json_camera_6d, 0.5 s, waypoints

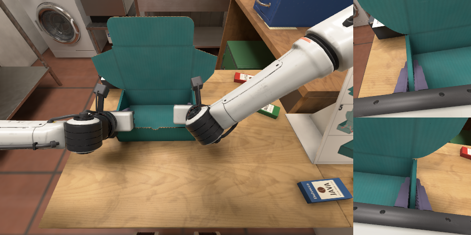R 57 -39 572, 1 -21 98, 100 2 0, 14. L -183 -21 568, -1 -21 98, 100 0 1, 9. Base. Head 0 52. Camera 456, 0 -62 -78
{"right": {"position": [0.057, -0.039, 0.572], "rotation": [0.019, -0.976, -0.215, 1.000, 0.019, -0.001], "gripper": 0.014}, "left": {"position": [-0.183, -0.021, 0.568], "rotation": [-0.003, -0.978, -0.208, 1.000, -0.005, 0.007], "gripper": 0.009}, "base": [0.000, 0.000, 0.000], "head": [0.001, 0.902]}

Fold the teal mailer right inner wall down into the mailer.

{"right": {"position": [0.057, -0.039, 0.573], "rotation": [0.016, -0.976, -0.216, 1.000, 0.016, -0.002], "gripper": 0.009}, "left": {"position": [-0.183, -0.021, 0.568], "rotation": [0.000, -0.977, -0.214, 1.000, -0.002, 0.006], "gripper": 0.008}, "base": [0.000, 0.000, 0.000], "head": [0.000, 0.901]}
